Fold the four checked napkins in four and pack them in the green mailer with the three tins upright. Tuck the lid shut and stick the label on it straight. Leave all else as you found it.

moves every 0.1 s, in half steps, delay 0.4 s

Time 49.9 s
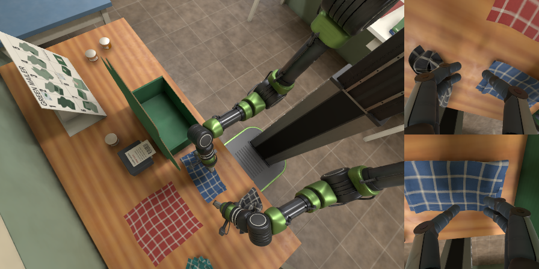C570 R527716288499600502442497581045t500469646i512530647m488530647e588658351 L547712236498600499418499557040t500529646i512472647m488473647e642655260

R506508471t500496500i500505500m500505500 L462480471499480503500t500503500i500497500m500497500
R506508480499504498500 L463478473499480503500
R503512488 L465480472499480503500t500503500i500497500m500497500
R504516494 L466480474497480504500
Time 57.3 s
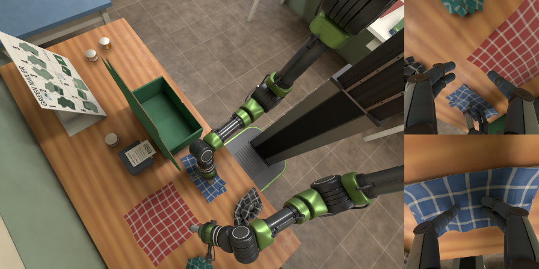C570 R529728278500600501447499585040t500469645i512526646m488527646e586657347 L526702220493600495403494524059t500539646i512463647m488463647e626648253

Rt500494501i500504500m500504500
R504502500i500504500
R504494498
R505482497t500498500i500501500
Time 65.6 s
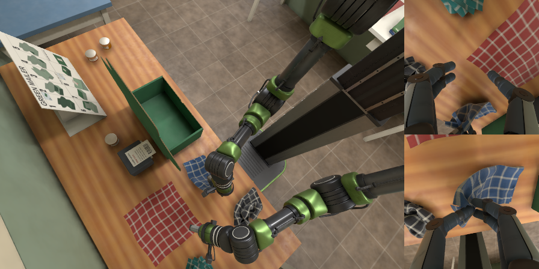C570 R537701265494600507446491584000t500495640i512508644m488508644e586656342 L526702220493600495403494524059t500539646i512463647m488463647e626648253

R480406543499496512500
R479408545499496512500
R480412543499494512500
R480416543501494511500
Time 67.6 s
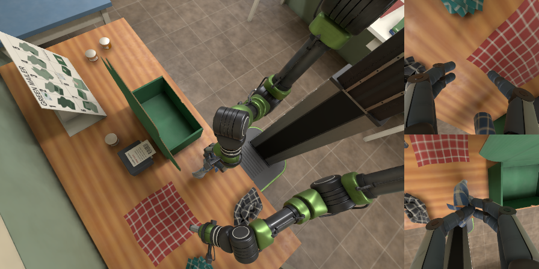C570 R528662282477597503443484580000t500495640i512508644m488508644e582656342 L526702220493600495403494524059t500539646i512463647m488463647e626648253

hold
hold
hold
hold
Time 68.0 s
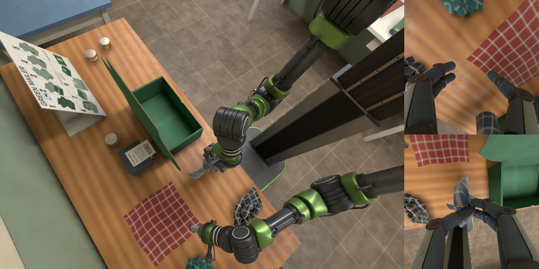C570 R528662282477597503443484580000t500495640i512508644m488508644e582656342 L526702220493600495403494524059t500539646i512463647m488463647e626648253

hold
hold
hold
hold
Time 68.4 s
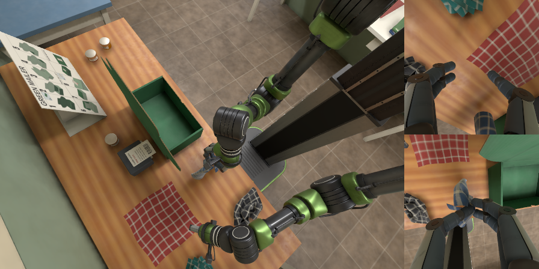C570 R528662282477597503443484580000t500495640i512508644m488508644e582656342 L526702220493600495403494524059t500539646i512463647m488463647e626648253

hold
hold
hold
hold
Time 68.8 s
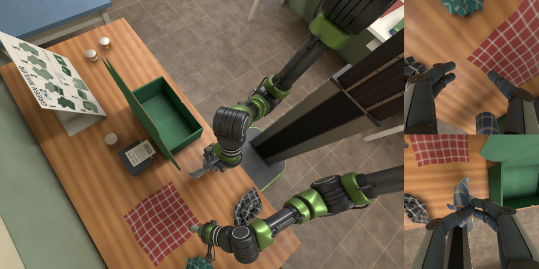C570 R528663282477597503443484580000t500495640i512508644m488508644e582656342 L526702220493600495403494524059t500539646i512463647m488463647e626648253

hold
hold
hold
hold
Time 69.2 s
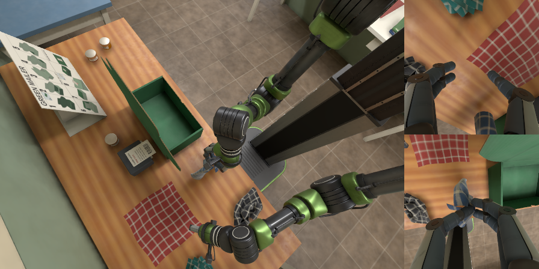C570 R528663282477597503443484580000t500495640i512508644m488508644e582656342 L526702220493600495403494524059t500539646i512463647m488463647e626648253

R502484508492500502500
R502468514484498503500
R504450522473496504500
R506438526467496505500
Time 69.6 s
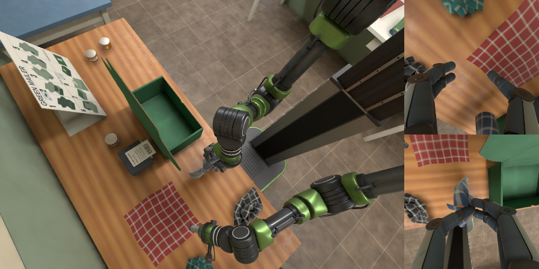C570 R528663282477597503443484580000t500495640i512508644m488508644e582656342 L526702220493600495403494524059t500539646i512463647m488463647e626648253

R505430529462496505500
R503428530462496505500
R502430528462494505500
R501434526465494506500
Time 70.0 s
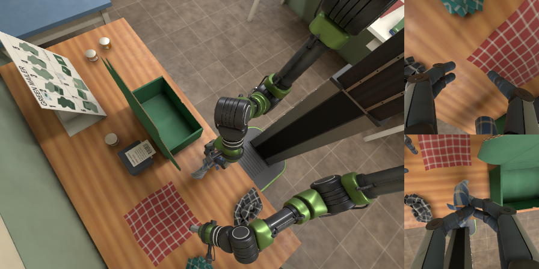C570 R528656285475596491442493581000t500495640i512508644m488508644e583656346 L526702220493600495403494524059t500539646i512463647m488463647e626648253

R502442523469496506500
R504454518475498503500
R503472512
Rm500483492
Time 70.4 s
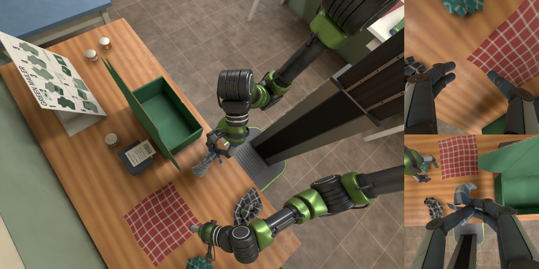C570 R528644289473591469439509579000t500495640i512508644m488508644e584657350 L526702220493600495403494524059t500539646i512463647m488463647e626648253

R504494503498498501500
R503498501
hold
hold
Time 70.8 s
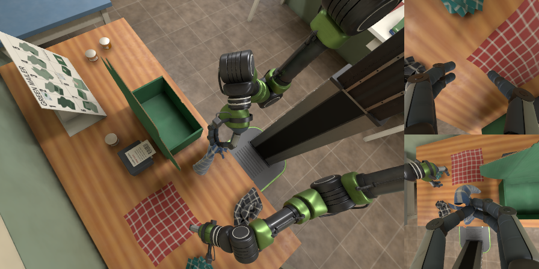C570 R528638291472587459438516577000t500495640i512508644m488508644e585657352 L526702220493600495403494524059t500539646i512463647m488463647e626648253

hold
hold
hold
L504498498
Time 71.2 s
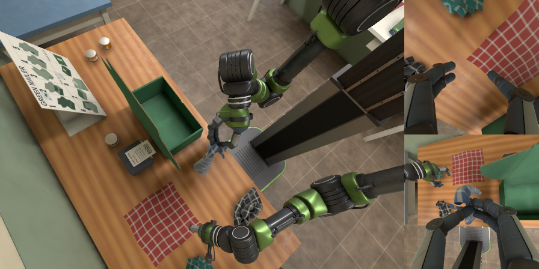C570 R528638291472587459438516577000t500495640i512508644m488508644e585657352 L526702220493600495403494524059t500539646i512463647m488463647e626648253

L505498497 B500498500
L507498497 B500497500
L508498494 B501495500
L510498493 B501494500
L512498488 B501493500
